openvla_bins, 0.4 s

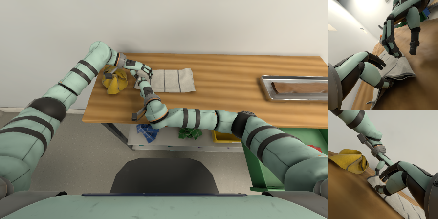R -105 -97 579, -35 -16 92, -11 -97 -21, 21, tips 13 23 105, 18 56 105, 3 56 105. L -95 -154 625, 35 45 82, -94 20 29, 41, tips 12 -13 104, 18 -66 105, 3 -67 105. Base. Head 0 55. Camera 1354, 0 -47 -88

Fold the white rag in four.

132 140 115 128 123 123 77 128 128 128 128 129 128 128 129 128 128 128 128 128 128 128 131 128 128 128 128 128 128 128 128 128 128 128 128 128 128
